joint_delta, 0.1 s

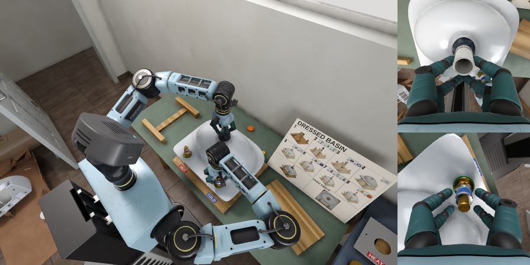R joints 79 40 -84 126 -97 94 115, 350 -93 156, 0 0 -100, -86 50 0, 38, tips 19 -27 131, 19 27 131, -19 27 131, -19 -27 131. L joints 114 12 -100 79 -66 90 -20, 476 0 301, 0 0 -100, 8 -100 0, 25, tips 19 21 131, 19 -21 131, -19 -6 127, -19 5 126. Torso joints 672. Base. Camera 86 -344 1013, 35 47 -81, 73 -68 -7

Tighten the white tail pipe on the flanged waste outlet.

R500500500500501501500499t500500500i500500500m500500500r500500500 L481522525509476519142485t500484495i500524490m500508496r500492496 B500500500
